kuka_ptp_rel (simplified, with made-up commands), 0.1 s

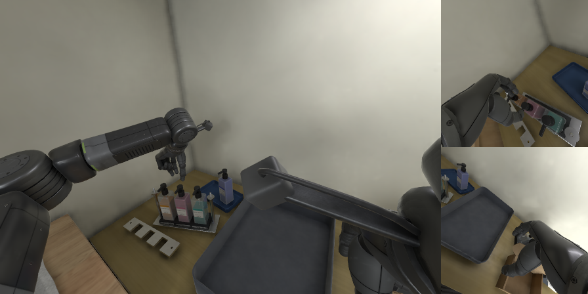R joints 143 24 -82 126 -79 99 -71, 335 -38 1058, 0 1 -100, 99 -13 0, 75, tips 15 2 125, 24 91 125, 6 91 126, -10 40 66, -21 39 60. L joints 127 54 -105 92 69 -105 98, 549 407 985, -1 0 -100, -36 -93 0, 40, tips 15 -19 124, 23 -74 125, 6 -74 125, -10 -40 66, -21 -39 60. Torso joints 176. Base. Head 25 14. Camera 170 41 1292, 82 41 -40, 42 -90 -7

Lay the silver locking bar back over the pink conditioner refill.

R: PTP_REL {A1 0.02, A2 0.11, A3 0.03, A4 0.07, A5 0.03, A6 0.00, A7 -0.02}
R: GRIP(75.0)
L: PTP_REL {A1 -0.42, A2 -1.55, A3 0.17, A4 -0.64, A5 -0.07, A6 0.65, A7 0.16}
L: GRIP(39.4)
SET_base({forward 0.0, left -0.3, turn_left 1.00})
